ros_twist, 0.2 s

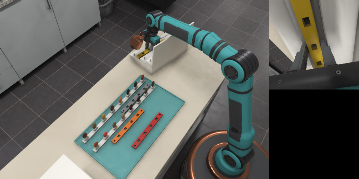R 843 -51 63, 1 14 -99, -100 7 0, 29. Base. Camera 150 753 1096, 42 -41 -81, -70 -72 0

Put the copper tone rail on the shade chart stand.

twist: {linear: {x: 0.003, y: 0.002, z: 0.049}, angular: {x: 0.00, y: 0.00, z: 0.00}}
gripper: {position: 0.029}
cmd_vel: {linear: {x: 0.000, y: 0.000}, angular: {z: 0.00}}
